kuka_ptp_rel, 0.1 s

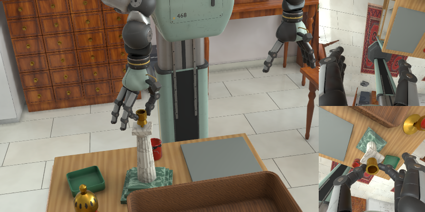R joints 128 40 -131 100 -73 25 -151, 541 -294 269, -2 -3 -100, 41 -91 2, 22, tips 0 -20 144, 23 77 145, 0 20 145, -23 78 145. L joints 136 41 -125 125 -69 26 -102, 438 208 299, 0 0 -100, 0 -100 0, 126, tips 0 76 145, 23 -74 147, 0 -74 147, -23 -74 147. Torso joints 790. Base. Camera 1589 -451 849, -87 17 -47, 23 97 -6

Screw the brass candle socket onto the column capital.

R: PTP_REL {A1 -0.30, A2 -0.01, A3 0.00, A4 0.05, A5 0.23, A6 -0.25, A7 0.15}
R: GRIP(7.5)
